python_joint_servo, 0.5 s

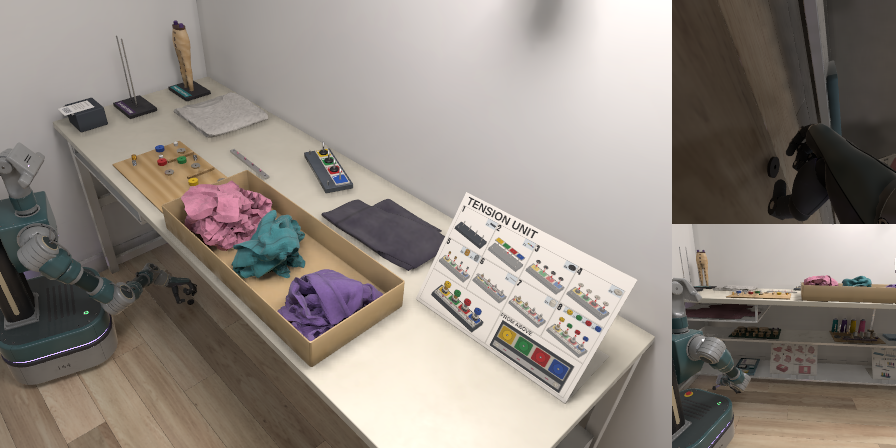R joints 34 5 -82 63 -16 -67 50, 524 31 22, 24 -54 -81, 91 41 -1, 23, tips 16 21 106, 17 73 107, 6 44 74, -9 40 66, -21 39 60. Torso joints 106. Base. Camera 366 -1907 1827, 33 73 -60, 91 -41 0
arm.servo_j([0.591, 0.090, -1.434, 1.098, -0.287, -1.176, 0.865])
arm.gripper.move(0.023)
arm.move_thumb(0.016, 0.021, 0.106)
arm.move_index(0.017, 0.073, 0.107)
arm.move_middle(0.006, 0.044, 0.074)
arm.move_ring(-0.009, 0.040, 0.066)
arm.move_little(-0.021, 0.039, 0.060)
torso.move(0.106)
base.move(0.000, 0.000, 0.000)

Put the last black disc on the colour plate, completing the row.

arm.servo_j([0.593, 0.075, -1.485, 1.054, -0.352, -1.169, 0.846])
arm.move_thumb(0.016, 0.021, 0.107)
arm.move_index(0.017, 0.073, 0.108)
arm.move_ring(-0.010, 0.040, 0.066)
arm.move_little(-0.021, 0.039, 0.059)
